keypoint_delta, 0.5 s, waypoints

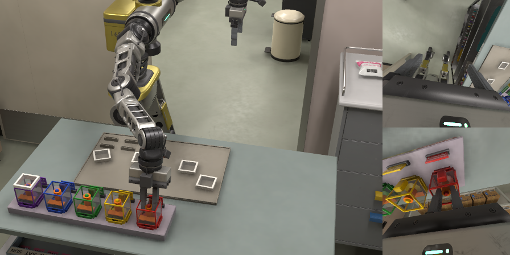R -125 1034 1135, -6 97 -23, 97 0 -25, 21. L 168 817 1828, 0 100 0, -24 0 -97, 110. Base. Camera 1123, 0 56 83, 100 0 0

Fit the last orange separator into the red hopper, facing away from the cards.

R500502500485500504514500496 L500500499
